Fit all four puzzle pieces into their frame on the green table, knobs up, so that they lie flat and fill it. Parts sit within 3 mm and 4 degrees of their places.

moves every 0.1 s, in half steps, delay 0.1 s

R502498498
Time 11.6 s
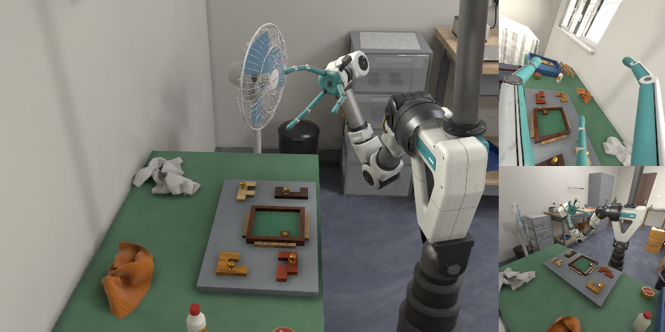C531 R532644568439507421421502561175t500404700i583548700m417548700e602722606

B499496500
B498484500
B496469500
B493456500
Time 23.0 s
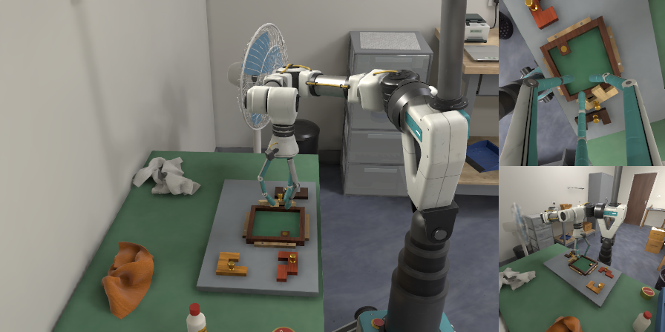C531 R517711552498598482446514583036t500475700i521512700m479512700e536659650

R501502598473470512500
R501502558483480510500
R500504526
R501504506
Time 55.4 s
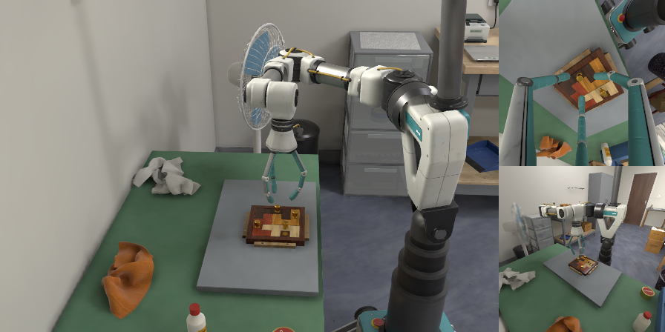C531 R516707554494599485533487406058t500465699i531518700m469517699e533645648

R540440521426500527500
R540446517426500525500
R537454515430500524500
R527464510444502521500
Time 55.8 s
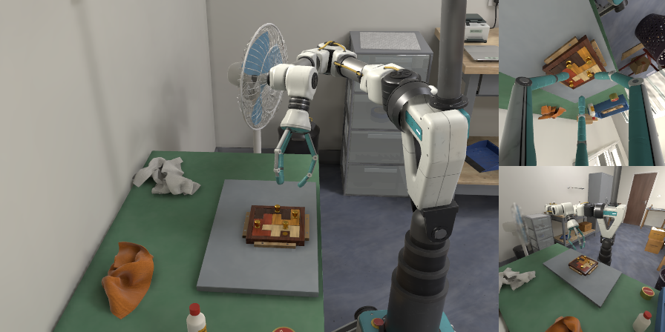C531 R522696555481581445538455419060t500464699i531518700m469518699e567648672

R515474507459502516500
R506484501477502510500
hold
hold
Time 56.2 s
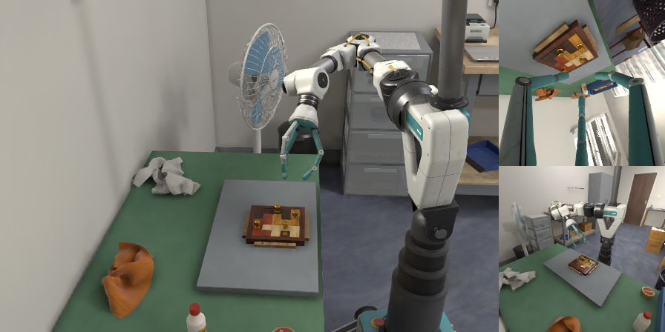C531 R524691555473565429542441431060t500464699i531518700m469518699e593644679

hold
hold
hold
hold
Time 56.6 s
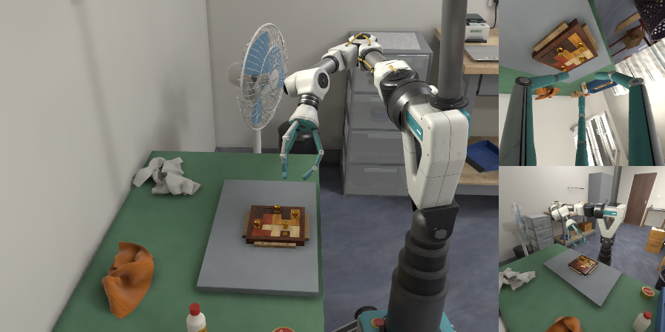C531 R524691555473564428542441431060t500464699i531518700m469518699e595644679

hold
hold
hold
hold
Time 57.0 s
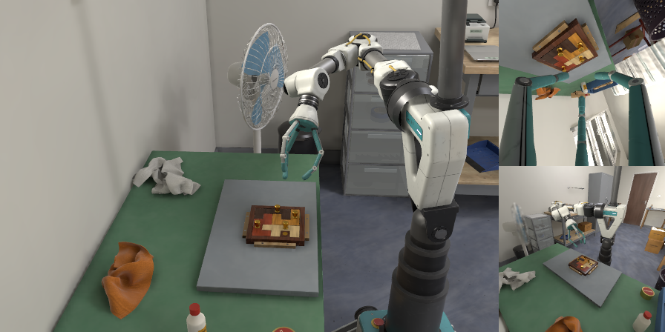C531 R524691555473564428542441431060t500464699i531518700m469518699e595644679

hold
hold
R502498496
done
